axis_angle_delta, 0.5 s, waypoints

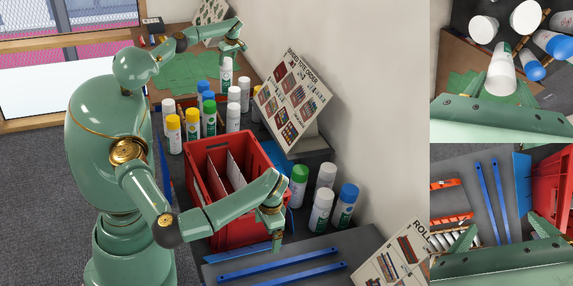R 467 -485 300, 2 -1 -100, -13 99 -1, 110. L 571 584 298, -9 20 -98, -91 -41 0, 63. Base. Camera 174 -1177 1264, 15 75 -64, 98 -18 1

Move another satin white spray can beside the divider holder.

right position: 0.0 -0.1 0.0
left position: -0.1 -0.1 -10.0; rotation: 0.20 0.18 -0.96 1.3; gripper: 5.3
base: 0.0 0.0 0.0
